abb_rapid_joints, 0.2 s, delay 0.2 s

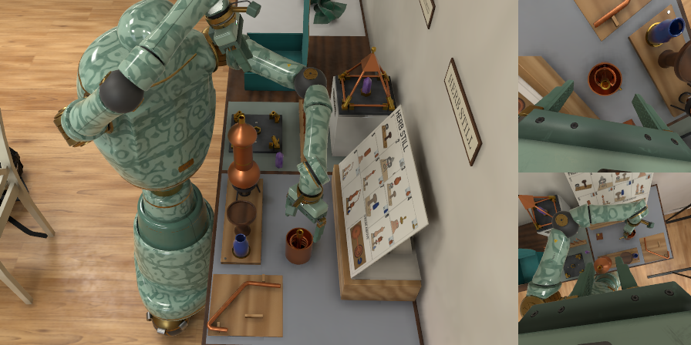R joints 139 -1 -68 79 -108 121 8, 325 108 587, 29 28 -91, 68 -73 0, 38. L joints 94 19 -102 71 -109 87 -70, 556 94 144, 0 -11 -99, -100 9 0, 106. Torso joints 367. Base. Camera 1113 -612 1400, -47 45 -76, 70 72 -1
T_ROB_R: MoveAbsJ [139.0,-1.1,-68.5,78.6,-108.1,120.7,8.0], vmax, fine, tool0;
T_ROB_R: g_MoveTo 38.4;
T_ROB_L: MoveAbsJ [93.8,19.4,-101.7,71.1,-108.9,87.1,-70.1], vmax, fine, tool0;
T_ROB_L: g_MoveTo 106.3;
Set_torso [367.0];
Set_base [0.0,0.0,0.0];

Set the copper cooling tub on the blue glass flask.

T_ROB_L: MoveAbsJ [86.8,16.1,-102.6,65.3,-110.2,81.0,-70.0], vmax, fine, tool0;
